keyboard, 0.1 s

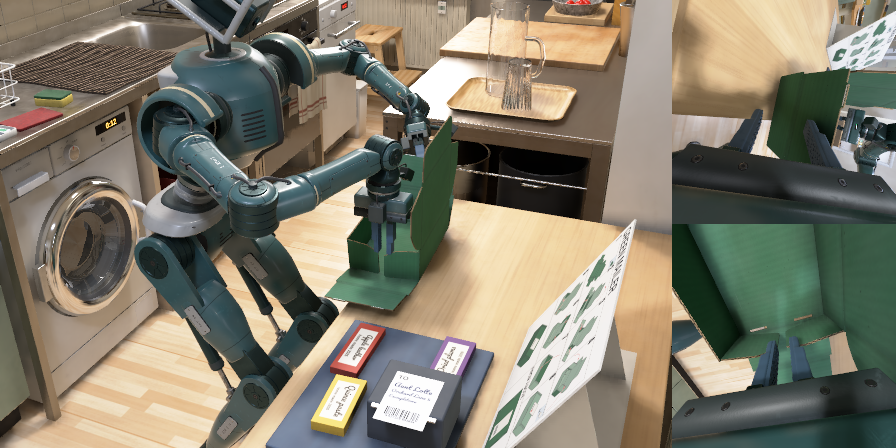R 80 808 1398, 1 100 -1, 91 -1 -41, 16. L 194 794 1708, 6 52 -85, -21 -83 -52, 56. Base. Camera 1682, -1 47 88, 100 2 0

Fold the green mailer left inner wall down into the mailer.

L> a2 r3 s5
